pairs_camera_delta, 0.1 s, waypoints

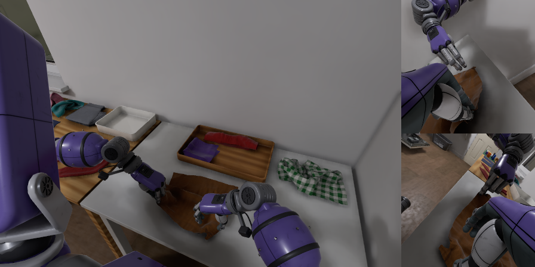R 27 280 659, -6 76 64, -91 -31 28, 47, tips 15 12 124, 23 75 126, 6 74 126, -10 41 66. L -148 228 720, 15 81 56, -91 -10 39, 0, tips 9 -43 125, 17 -50 125, 7 -45 63, -10 -43 56. Base. Camera 1468, -3 -79 -61

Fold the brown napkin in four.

R: position x=+0 y=+2 z=+1 rotation rx=+0.1 ry=-0.1 rz=+0.2 grip=-6 thumb thumb_x=+0 thumb_y=+5 thumb_z=+0 index index_x=+0 index_y=-2 index_z=+0 middle middle_x=+0 middle_y=-1 middle_z=+0 ring ring_x=+0 ring_y=+0 ring_z=+0 | L: position x=+0 y=+1 z=+0 rotation rx=+0.2 ry=-0.7 rz=+0.2 thumb thumb_x=+7 thumb_y=-16 thumb_z=-6 index index_x=+3 index_y=+16 index_z=-7 middle middle_x=+0 middle_y=+0 middle_z=+1 ring ring_x=+0 ring_y=+0 ring_z=+0 | base forward=+0 left=+0 turn_left=+0.0
